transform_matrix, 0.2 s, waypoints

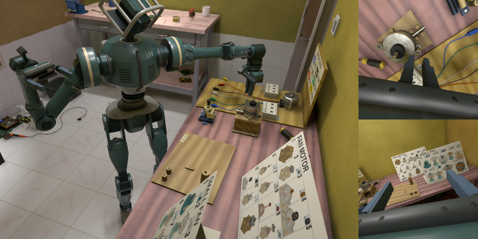R 282 -352 380, 85 53 -7, 53 -85 -2, 110. L 362 485 196, 0 1 -100, -100 9 0, 17. Base. Camera 1212 -329 804, -73 37 -57, 44 90 3
right matrix: 0.069 0.528 0.846 0.282 0.021 -0.849 0.528 -0.352 0.997 -0.018 -0.070 0.380; gripper: 0.110
left matrix: -0.087 -0.996 0.000 0.362 -0.996 0.087 0.008 0.485 -0.008 0.001 -1.000 0.196; gripper: 0.017
base: 0.000 0.000 0.000

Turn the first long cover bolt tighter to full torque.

right matrix: 0.069 0.528 0.846 0.282 0.021 -0.849 0.528 -0.352 0.997 -0.018 -0.069 0.380
left matrix: 0.655 -0.755 0.000 0.374 -0.755 -0.655 -0.001 0.485 0.000 0.001 -1.000 0.218
